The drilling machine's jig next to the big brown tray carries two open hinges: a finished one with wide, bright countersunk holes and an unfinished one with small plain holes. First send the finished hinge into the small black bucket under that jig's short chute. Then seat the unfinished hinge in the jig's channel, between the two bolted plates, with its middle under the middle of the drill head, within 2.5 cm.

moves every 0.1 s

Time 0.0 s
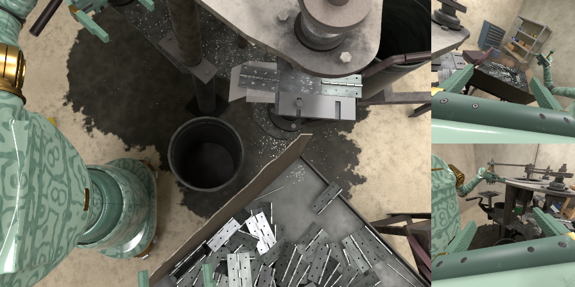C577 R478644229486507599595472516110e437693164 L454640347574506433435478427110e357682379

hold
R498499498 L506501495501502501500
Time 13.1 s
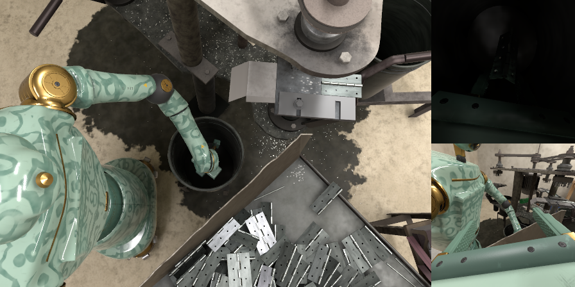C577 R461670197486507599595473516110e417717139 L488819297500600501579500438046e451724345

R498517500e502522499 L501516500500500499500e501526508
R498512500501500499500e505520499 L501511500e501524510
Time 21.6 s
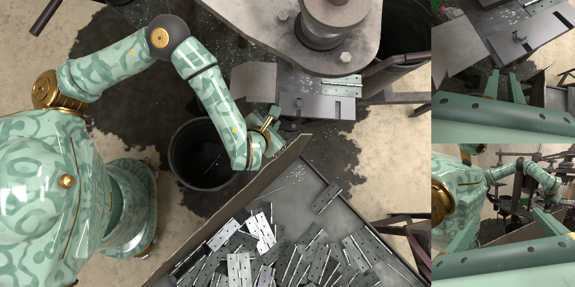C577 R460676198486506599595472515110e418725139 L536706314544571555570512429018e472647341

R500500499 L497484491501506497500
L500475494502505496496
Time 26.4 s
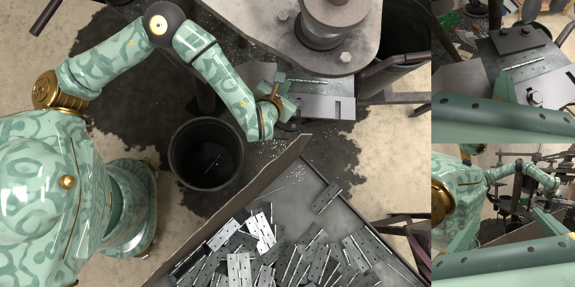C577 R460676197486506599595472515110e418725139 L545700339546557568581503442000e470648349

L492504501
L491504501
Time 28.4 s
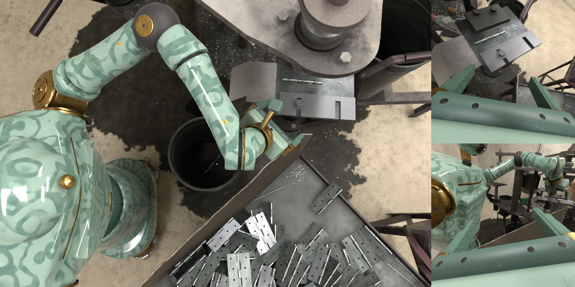C577 R460676197486506599595472515110e418725139 L539686308556568547566498425105e467639342

L501488481498506502500
L500494490
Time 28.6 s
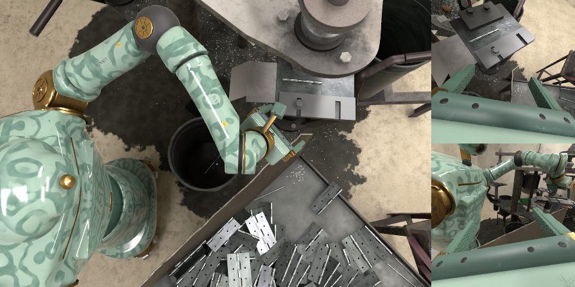C577 R460676197486506599595472515110e418725139 L539683304557570544562498422105e468638340

hold
hold
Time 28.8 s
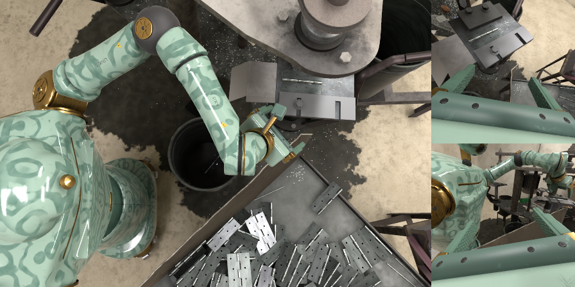C577 R460676197486506599595472515110e418725139 L539683303557570543562498421105e468638339

hold
hold
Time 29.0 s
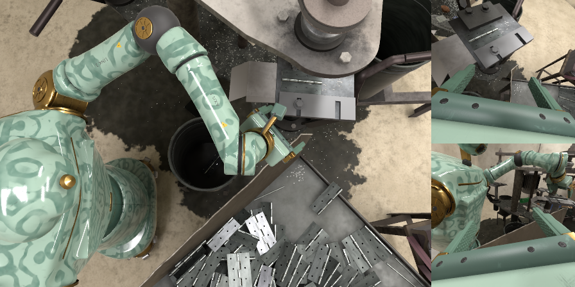C577 R460676197486506599595472515110e418725139 L539683303557570543562498421105e468638339

L500499500
hold
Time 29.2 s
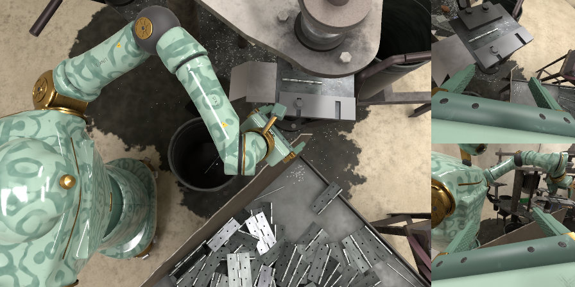C577 R460676197486506599595472515110e418725139 L539682303557570543562498421105e468638339

hold
hold
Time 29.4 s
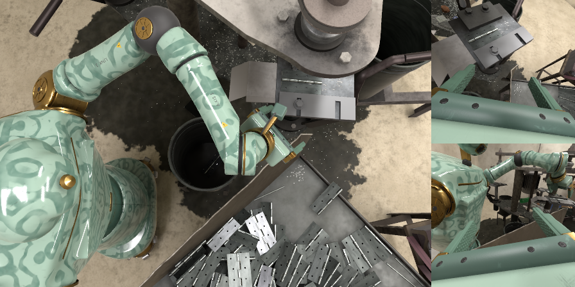C577 R460676197486506599595472515110e418725139 L539682303557570543562498421105e468638339

done
